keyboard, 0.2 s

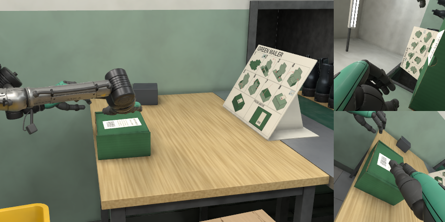R -125 358 959, -1 98 22, -5 -22 97, 28, tips 55 104 74, 27 143 97, 4 151 105, -17 145 98, -40 124 84. L -273 342 1220, 60 45 66, -68 73 13, 15, tips 15 -32 124, 21 -62 126, 4 -62 125, -12 -63 122, -27 -65 109. Base. Camera 1211, 0 29 96, 100 0 0

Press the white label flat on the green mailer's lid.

R> a2 r6 s7 x2 middle 0 -3 2 L> a2 r7 w5 z8 thumb 0 5 0 index 0 -6 0 middle 0 -5 0 ring 0 -6 0 little 0 -5 0
